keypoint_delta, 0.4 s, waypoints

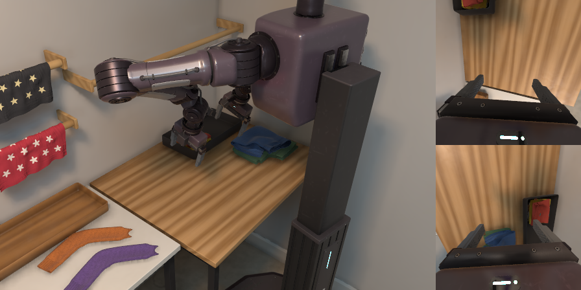R 64 791 1368, -24 95 19, -75 -31 59, 107. L -90 792 1170, -18 95 27, 75 31 -59, 108. Base. Camera 1822, 1 54 84, 100 -3 0

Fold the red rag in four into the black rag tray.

done
